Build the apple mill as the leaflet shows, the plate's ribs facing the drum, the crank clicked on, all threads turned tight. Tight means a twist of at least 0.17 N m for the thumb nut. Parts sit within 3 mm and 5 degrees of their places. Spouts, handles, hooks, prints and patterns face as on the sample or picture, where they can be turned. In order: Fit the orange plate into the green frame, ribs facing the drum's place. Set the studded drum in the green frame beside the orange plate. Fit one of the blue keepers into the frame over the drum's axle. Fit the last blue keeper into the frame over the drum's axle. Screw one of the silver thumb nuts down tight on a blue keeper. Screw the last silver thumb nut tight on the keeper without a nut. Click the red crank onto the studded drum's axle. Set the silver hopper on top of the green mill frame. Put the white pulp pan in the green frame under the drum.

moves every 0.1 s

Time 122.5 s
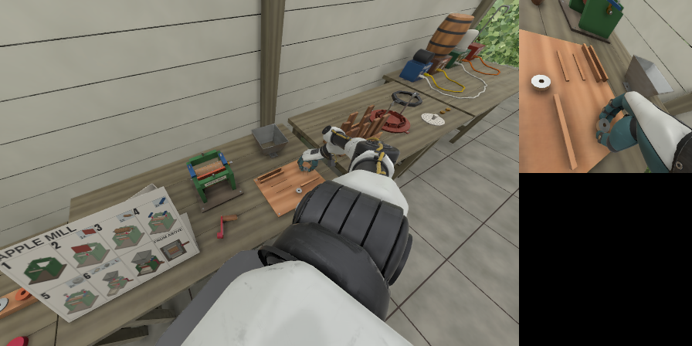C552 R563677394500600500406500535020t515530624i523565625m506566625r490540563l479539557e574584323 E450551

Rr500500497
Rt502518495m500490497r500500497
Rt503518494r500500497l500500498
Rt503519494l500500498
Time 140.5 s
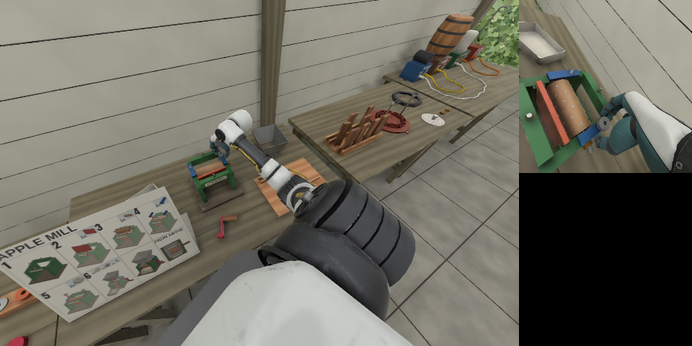C552 R460643387500600499414500551034t515523624i523572625m506572625r490541566l479539560e530615317 E450551

Ri500495500m500496500
Rt500503500i500495500m500501500
Rt500504500i500499500m500501500
Rt500504500
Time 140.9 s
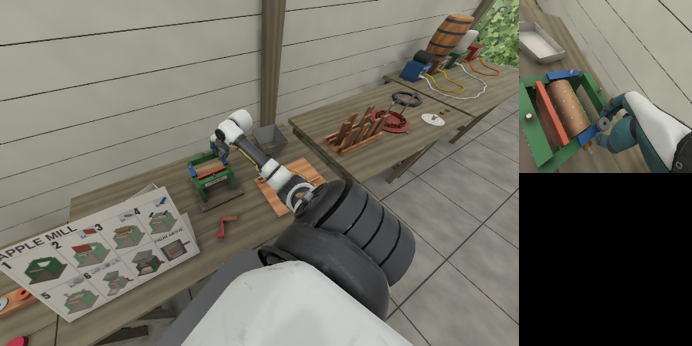C552 R460642387500600499414500551028t515527624i524570626m506572625r490541566l479539560e530615317 E450551

Rt500504500
Rt500504500
Rt500504500
Rt500504500
Rt500504500
Rt501509497i499493498m500495498r500500499l500500499
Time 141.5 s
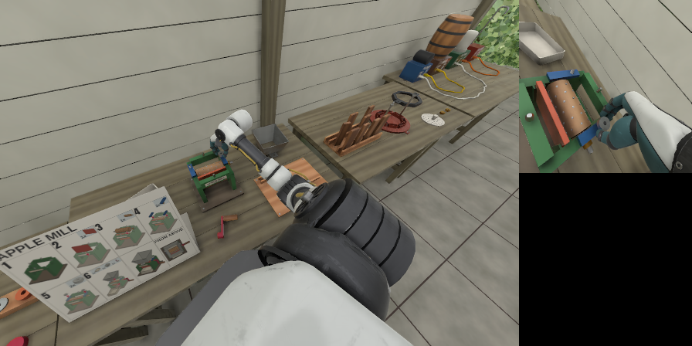C552 R460642387500600499414500551022t515534624i524570626m506571625r490541566l479539559e530615317 E450551

Rt502521492i499486496m500489496r500500497l500500498
Rt503531485i498481494m499483494l500500497
Rr500500497l501500497
Rt503529487m500486495r500500497
R500497499501501500500t503532484i497480494m500484494r500500497l501501497
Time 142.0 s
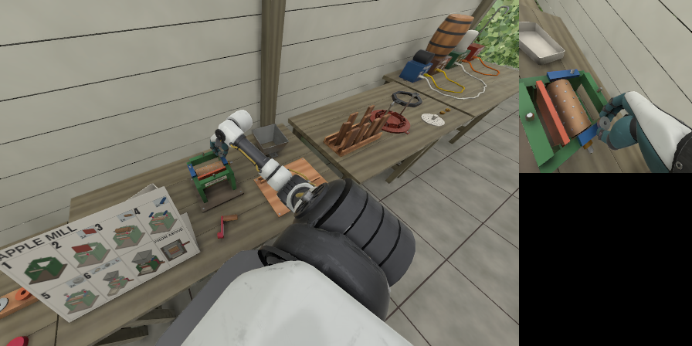C552 R460643387500600499414500551019t516535624i524569625m506569624r490540562l480539556e530615317 E450551

R499497499501508500500t503528487i497482495m500487495r500500497
R499498498500516500500t503532484i497480494m500485494r500500497l500500498
R499498498500520500500t503531485i497482494m500486495l500500498
R499498498500521499500t505530486r500501497l500500498
